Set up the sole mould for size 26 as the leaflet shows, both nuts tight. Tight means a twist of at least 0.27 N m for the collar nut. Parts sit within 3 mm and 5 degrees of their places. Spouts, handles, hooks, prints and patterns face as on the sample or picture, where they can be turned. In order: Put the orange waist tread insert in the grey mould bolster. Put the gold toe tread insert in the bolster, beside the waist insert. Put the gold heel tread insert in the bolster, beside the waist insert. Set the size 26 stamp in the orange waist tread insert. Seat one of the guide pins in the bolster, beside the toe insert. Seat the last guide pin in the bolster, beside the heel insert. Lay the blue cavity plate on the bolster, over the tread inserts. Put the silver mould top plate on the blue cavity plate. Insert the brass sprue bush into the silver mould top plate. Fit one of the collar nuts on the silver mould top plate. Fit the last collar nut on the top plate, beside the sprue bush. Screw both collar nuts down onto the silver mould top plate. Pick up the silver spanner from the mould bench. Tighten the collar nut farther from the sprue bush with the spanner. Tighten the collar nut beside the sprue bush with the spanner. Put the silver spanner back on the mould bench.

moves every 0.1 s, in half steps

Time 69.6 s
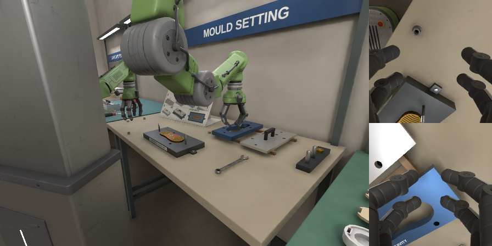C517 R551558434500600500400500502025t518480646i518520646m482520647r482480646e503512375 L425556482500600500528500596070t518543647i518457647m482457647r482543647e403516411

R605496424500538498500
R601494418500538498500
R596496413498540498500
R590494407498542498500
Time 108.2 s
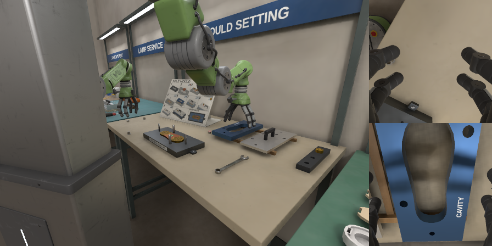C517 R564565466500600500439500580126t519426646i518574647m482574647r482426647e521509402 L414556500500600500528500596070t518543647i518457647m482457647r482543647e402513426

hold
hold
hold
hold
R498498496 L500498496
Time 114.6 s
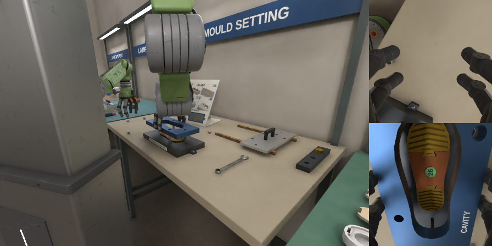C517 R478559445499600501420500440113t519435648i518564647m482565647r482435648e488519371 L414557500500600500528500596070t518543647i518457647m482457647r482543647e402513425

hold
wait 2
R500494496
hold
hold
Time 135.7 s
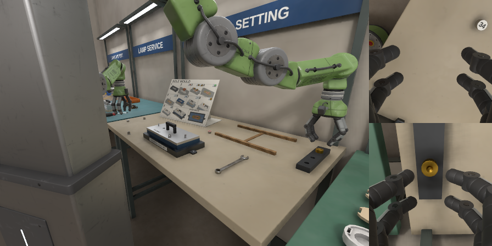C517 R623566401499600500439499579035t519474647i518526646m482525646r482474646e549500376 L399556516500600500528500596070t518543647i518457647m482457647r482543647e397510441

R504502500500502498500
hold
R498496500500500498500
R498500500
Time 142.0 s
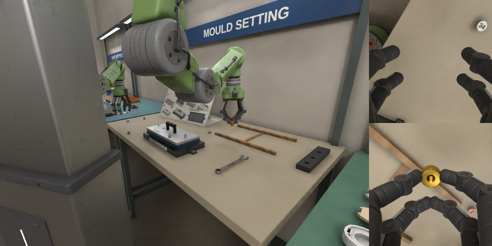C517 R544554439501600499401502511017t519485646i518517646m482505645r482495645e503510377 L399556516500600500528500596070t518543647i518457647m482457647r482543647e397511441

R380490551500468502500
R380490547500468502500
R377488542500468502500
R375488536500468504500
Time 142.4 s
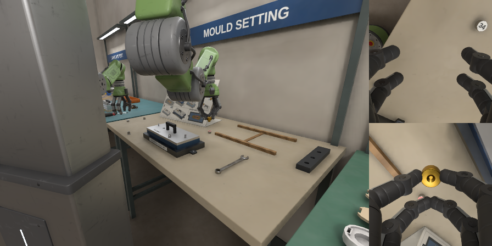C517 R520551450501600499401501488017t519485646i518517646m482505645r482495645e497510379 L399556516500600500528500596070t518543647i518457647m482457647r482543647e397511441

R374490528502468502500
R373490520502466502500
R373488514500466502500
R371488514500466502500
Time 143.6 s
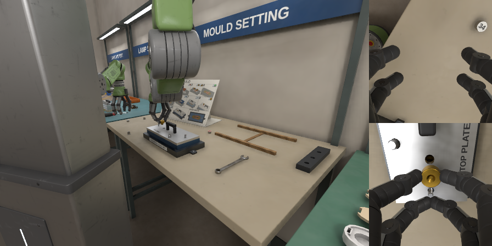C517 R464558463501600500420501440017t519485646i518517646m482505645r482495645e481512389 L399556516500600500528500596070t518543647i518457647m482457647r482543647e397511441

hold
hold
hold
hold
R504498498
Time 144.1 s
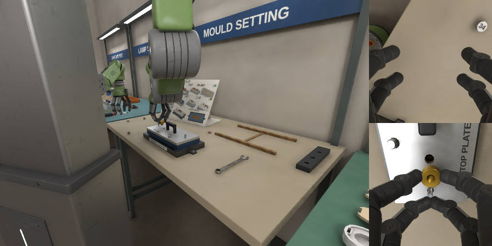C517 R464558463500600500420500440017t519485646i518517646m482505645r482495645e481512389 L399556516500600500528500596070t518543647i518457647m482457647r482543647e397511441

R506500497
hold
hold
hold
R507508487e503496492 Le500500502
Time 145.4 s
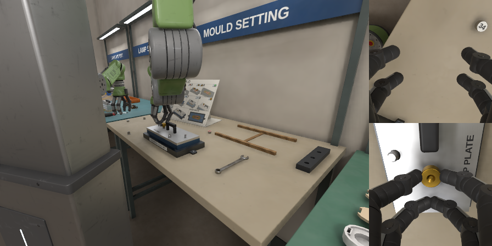C517 R466561461500600500420500440017t519485646i518517646m482505645r482495645e483513386 L399556516500600500528500596070t518543647i518457647m482457647r482543647e397511441

R502512498500500498500
R500510498
R500502498500500500500
hold
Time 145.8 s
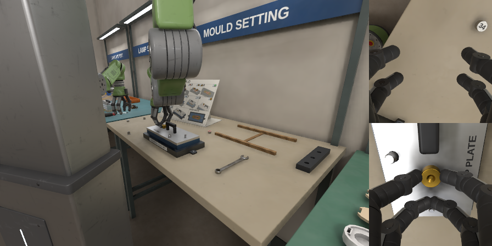C517 R466563461501600500420501440017t519485646i518517646m482505645r482495645e483514386 L399556516500600500528500596070t518543647i518457647m482457647r482543647e397511441

hold
R502504496
R502510498
hold
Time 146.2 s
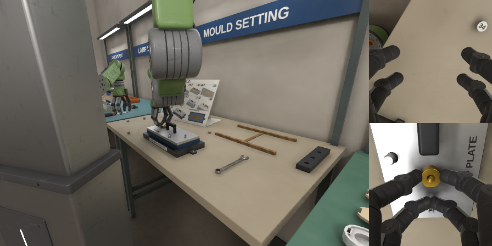C517 R466564461501600500420500440017t519485646i518517646m482505645r482495645e483514386 L399556516500600500528500596070t518543647i518457647m482457647r482543647e397511441

hold
hold
R500500496t500519491i501473487m500474484r500526484
Rt500507498i500490497m500490496r500510496
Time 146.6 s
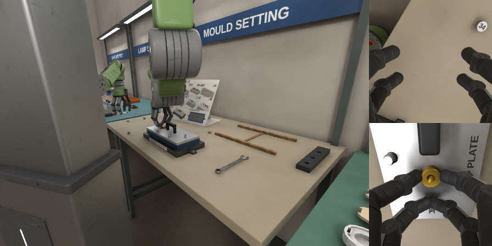C517 R466564461501600500420500440017t519484646i518518646m482505645r482495645e483514386 L399556516500600500528500596070t518543647i518457647m482457647r482543647e397511441

Rt500499500i500501500m500501500r500499500
R502500498t500499500i500501500
Rt500499499i500501499m500501499r500499499
Rt500498500i500502500m500501500r500499500
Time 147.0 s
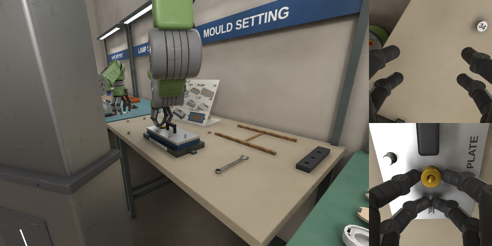C517 R466564461501600500420500440022t519482646i518520646m482507646r482492645e483514386 L399556516500600500528500596070t518543647i518457647m482457647r482543647e397511441

Rt500494500i500505500m500507500r500493500
Rt500492501i500509501m500515501r500485501
Rt500494501i500510501m500516501r500486501
Rt500499501i500509501r500490501
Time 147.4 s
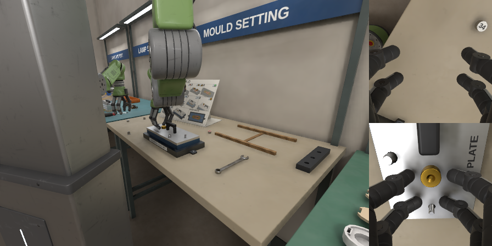C517 R466564461501600500420500440037t519474647i518528646m482520646r482480646e483514386 L399556516500600500528500596070t518543647i518457647m482457647r482543647e397511441

Rm500508500
Ri500504500m500506500r500497500
hold
Rm500500501r500498500
Ri500497500m500498500
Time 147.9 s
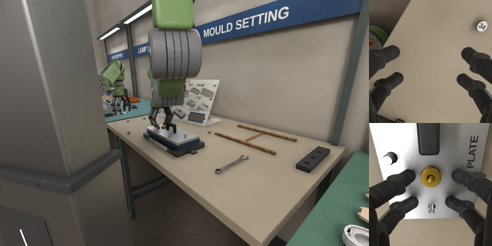C517 R466564461501600500420500440040t519476647i518532646m482526646r482476646e483514386 L399556516500600500528500596070t518543647i518457647m482457647r482543647e397511441

R502496498t500503499i500493500m500496500r500503500 L498498496
R502478498t500504499i500489500m500495500r500504500 L483498488
R498458500i500494500 L464496479
R474450506i500496500m500497500 L443494467
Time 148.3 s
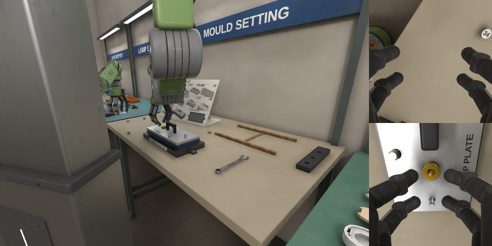C517 R466559461501600500420501440028t519479646i518523646m482521646r482479646e482513387 L394556514500600500528500596070t518543647i518457647m482457647r482543647e395512439

R447458515500498500500i500498500r500503500 L426494459
R416482530500496500500t500507498i500490497m500490497r500510497 L407494450
R395510538500494500500t500499500i500500501m500500501r500501500 L395494448500500500500
R386528543500492502500t500504499i500494498m500494498r500506498 L388494444
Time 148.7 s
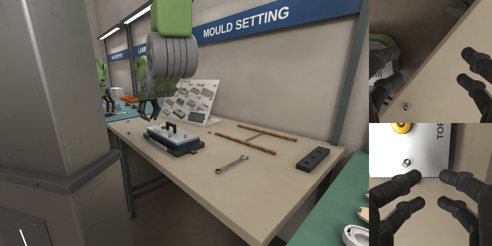C517 R448557468501600499422501437021t519482645i518519646m482517646r482484645e475509396 L374555504500600501528499596070t518543647i518457647m482457647r482543647e388515432

R386532543500492502500t500497501i500502501m500504501r500495501e467496535 L388494442e460492464
R387532541502494502500m500503501e439474556 L392494444e478490480
R393530538502494502500 L398494445e466494477
R407530533 L411498452e468498481
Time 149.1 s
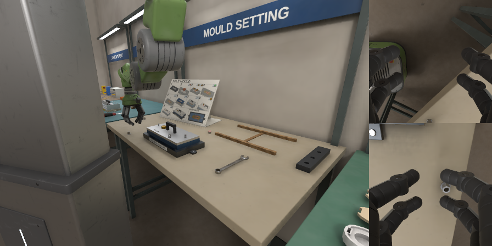C517 R425564477501600499425500434023t519480646i518519646m482519647r482481646e463503408 L351554493500600500528500596070t518543647i518457647m482457647r482543647e380514425

R424528527502496504500 L426502459
R446526519 L447506471
R465522511502498504500 L466508479
R484516503 L485506489
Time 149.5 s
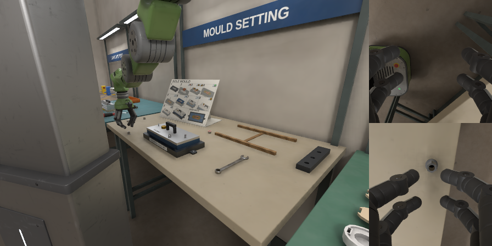C517 R414570481500600499426500432023t519480646i518520646m482519647r482480646e454497415 L341556488500600500528500596070t518543647i518457647m482457647r482543647e376515422

L497502494
L502498498
R504498498
hold
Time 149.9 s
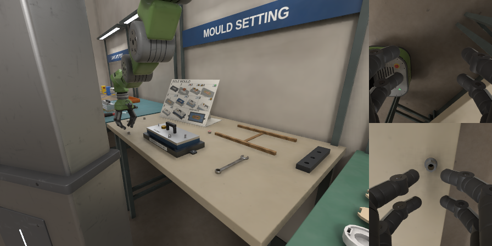C517 R414570481500600500426500432023t519480646i518520646m482519647r482480646e454497415 L341556488500600500528500596070t518543647i518457647m482457647r482543647e376515422

hold
R501514494
R501528492
R501534492
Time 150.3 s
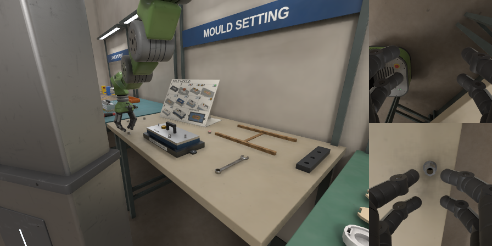C517 R414574480500600500426500432023t519480646i518520646m482519647r482480646e454497415 L341556488500600500528500596070t518543647i518457647m482457647r482543647e376515422

R502528496
R502518498
hold
hold
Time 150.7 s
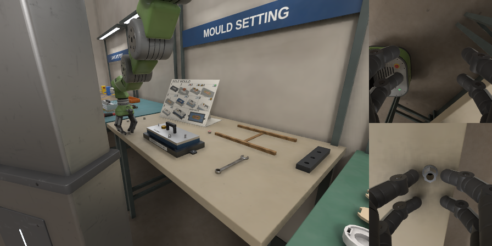C517 R414578480500600500426500432023t519480646i518520646m482519647r482480646e453497416 L341556488500600500528500596070t518543647i518457647m482457647r482543647e376515422

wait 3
R502496496
hold
hold
R504498496
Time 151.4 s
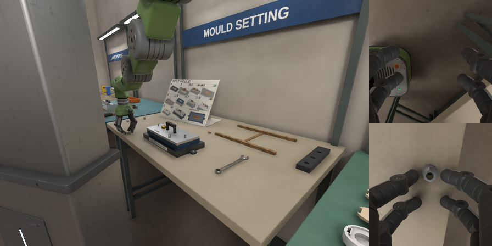C517 R414577480500600500426500432023t519480646i518520646m482519647r482480646e454497416 L341556488500600500528500596070t518543647i518457647m482457647r482543647e376515422

hold
hold
R504498496502502498500
R503498494t500502501i500498501m500497500r500501501
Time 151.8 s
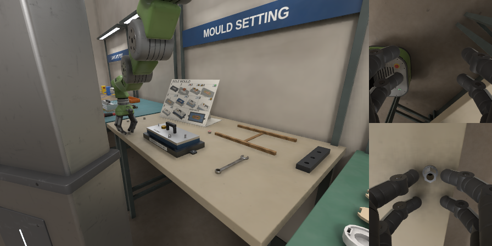C517 R414577480500600500426500433023t519480646i518520646m482519647r482480646e454498415 L341556488500600500528500596070t518543647i518457647m482457647r482543647e376515422

Rt500504501i500496501m500495500r500504501
Rt500505500m500495500
R502498498t500506500i500494500m500495500r500506500
Rt499506500i500494500m500495500r500506500
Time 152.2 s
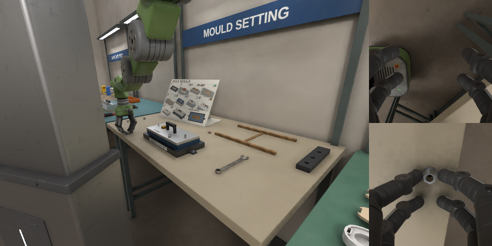C517 R414577480501600500426501433014t519485647i518515647m482514647r482484647e454498415 L341556488500600500528500596070t518543647i518457647m482457647r482543647e376515422

Rt499505500i500494500m500495500r500506500
Rt500501500i500499500m500495500r500506500
Rt500500499i500499499m500495500r500506500
Rm500494500r500506500
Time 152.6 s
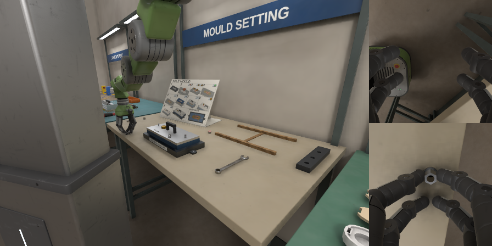C517 R415577480501600500426501433011t518487647i518514648m482509647r482491647e454498415 L341556488500600500528500596070t518543647i518457647m482457647r482543647e376515422

Rt500506498i500492497m500496498r500505498
Rt500512495i500484493m500488493r500512493
Rt500517493i500476489m500481489r500520488
Rt500517492i500474487m500480488r500520488
Ri500475488
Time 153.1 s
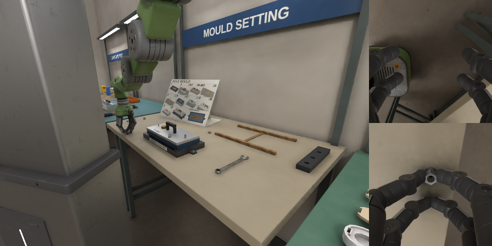C517 R415577480501600500426501433007t518489646i518512647m482505645r482495645e454498415 L341556488500600500528500596070t518543647i518457647m482457647r482543647e376515422

hold
hold
R502482496
R505466493500498500500
R519452484500486500500
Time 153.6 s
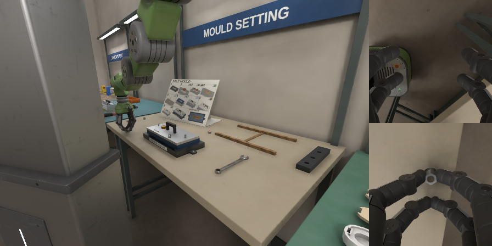C517 R415573479501600500427501432007t518489646i518512647m482505645r482495645e454499414 L341556488500600500528500596070t518543647i518457647m482457647r482543647e376515422

R537446470500470500500
R558444452500452500500
R576448437500436500500
R591456425498424498500
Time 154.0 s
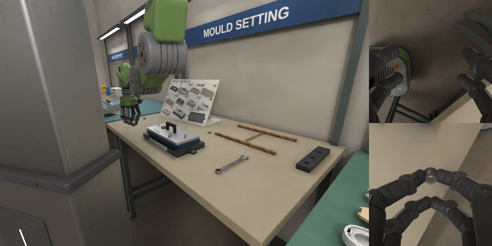C517 R427562469499600502457501410007t518489646i518512647m482505645r482495645e463507403 L341556488500600500528500596070t518543647i518457647m482457647r482543647e376515422

R597464421498418498500
R599470420498416498500
R599472418498414496500
R599472418498414496500
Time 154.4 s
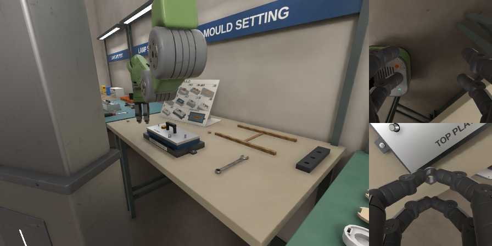C517 R447555453499600502515502401007t518489646i518512647m482505645r482495645e476510385 L341556488500600500528500596070t518543647i518457647m482457647r482543647e376515423

R601472418498414498500
R601474418498414498500
R603478418498412496500
R603488418498412496500e534482408
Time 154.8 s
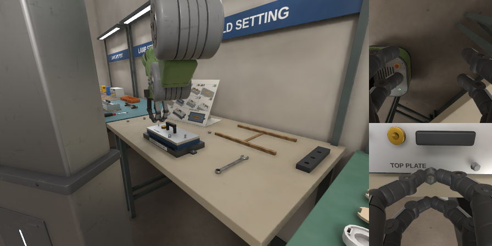C517 R468550437499600501569502428007t518489646i518512647m482505645r482495645e487507366 L341556488500600500528500596070t518543647i518457647m482457647r482543647e376515423

R603498418498412498500e526496409
R599506420498416498500e514504412
R595514423498420498500e502508419 Le500500500
R582522434500430496500e494508432 Le500496500
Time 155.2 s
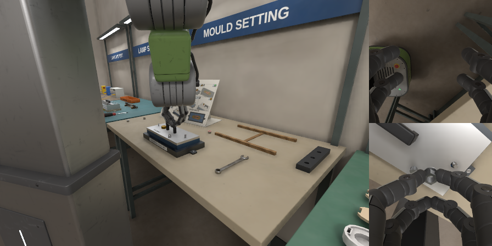C517 R487552421498600501598502478007t518489646i518512647m482505645r482495645e490507347 L341556488500600500528500596070t518543647i518457647m482457647r482543647e375515423

R565528446500444496500e489510449 Le500494500
R543532464498464498500e489512469 Le500494500
R524534480498480498500
R509522491
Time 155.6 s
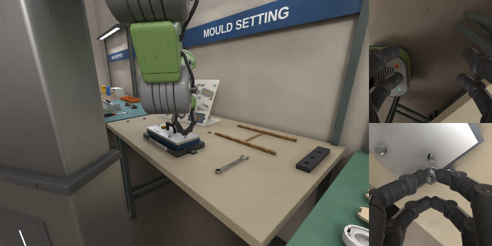C517 R495558415499600500600501501007t518489646i518512647m482505645r482495645e488509340 L341556488500600500528500596070t518543647i518457647m482457647r482543647e376514423

hold
R502500498
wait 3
R500500498
R500502498
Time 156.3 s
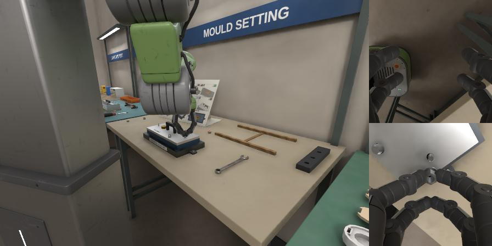C517 R495558415500600500600500501007t518489646i518512647m482505645r482495645e488510339 L341556488500600500528500596070t518543647i518457647m482457647r482543647e376514422

hold
hold
hold
R503500506
R501500514
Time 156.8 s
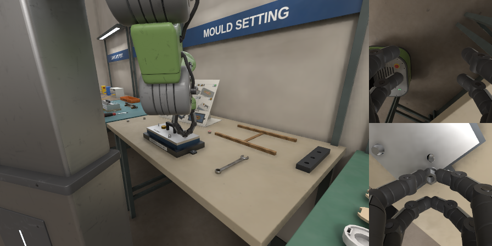C517 R495559415500600500600500501007t518489646i518512647m482505645r482495645e488510340 L341556488500600500528500596070t518543647i518457647m482457647r482543647e376514422

R502502518500500502500
R501506516
hold
R502500500502500500500
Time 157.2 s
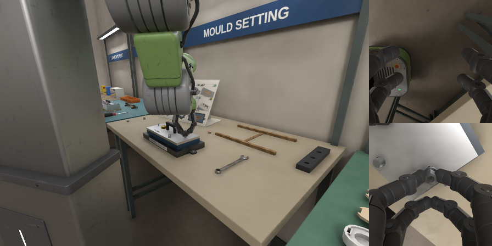C517 R495560419499600500600501501007t518489646i518512647m482505645r482495645e488511343 L341556488500600500528500596070t518543647i518457647m482457647r482543647e376514422

hold
hold
R500508498
R500514498
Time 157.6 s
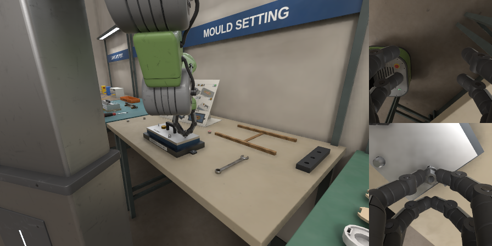C517 R495560419499600500600501501007t518489646i518512647m482505645r482495645e488511343 L341556488500600500528500596070t518543647i518457647m482457647r482543647e376514422

R500512498
hold
hold
hold
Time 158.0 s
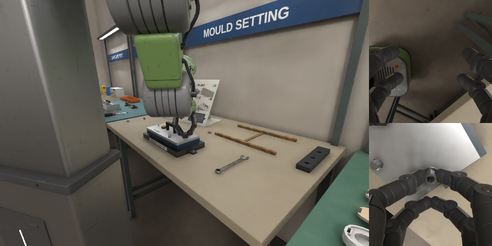C517 R495562419499600500600501501007t518489646i518512647m482505645r482495645e488512343 L341556488500600500528500596070t518543647i518457647m482457647r482543647e376514422

R502504498
R502510498
hold
R500504498
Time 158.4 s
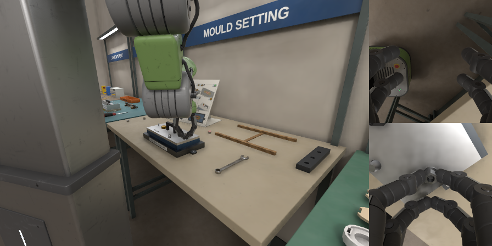C517 R495563419499600500600501501007t518489646i518512647m482505645r482495645e488512343 L341556488500600500528500596070t518543647i518457647m482457647r482543647e376514422

hold
hold
R494500499500546500500t500519490i500471485m500477486r500523486
R488500501500592500500t500525485i500463477m500469479r500531478
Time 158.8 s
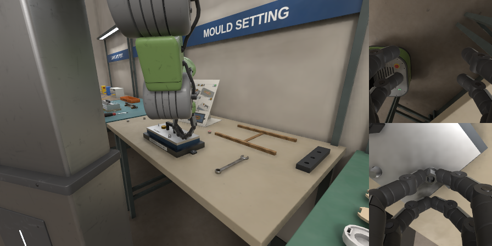C517 R494563419499600501598501480007t518489646i518512647m482505645r482495645e488513343 L341556488500600500528500596070t518543647i518457647m482457647r482543647e376514422

R486500503500614500500t500526485i500462476m500468478r500532477
R486500505500614502500
R489500509500616502500
R493500511500616502500
